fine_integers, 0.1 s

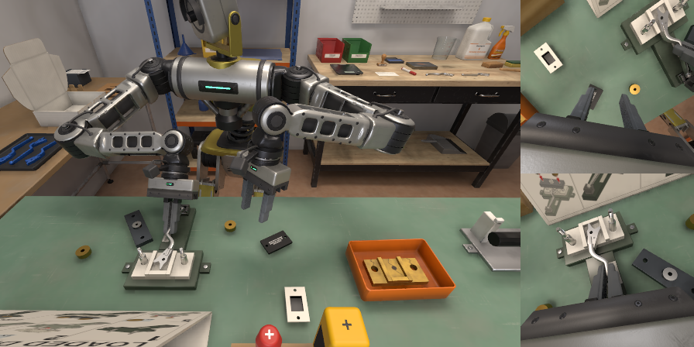R 443 -33 900, 65 6 -76, 9 -100 0, 5. L 421 172 982, 21 -11 -97, -57 -82 -3, 46. Base. Camera 811 259 1384, -78 -15 -60, -19 98 0
44322,-3334,90000,-29157,-1263,-10748,474,42103,17229,98190,29316,-9309,3608,4621,0,0,0

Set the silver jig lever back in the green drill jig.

44334,-3338,89922,-29232,-1285,-10642,2174,42115,17237,98187,29317,-9306,3603,4621,-1,-1,0
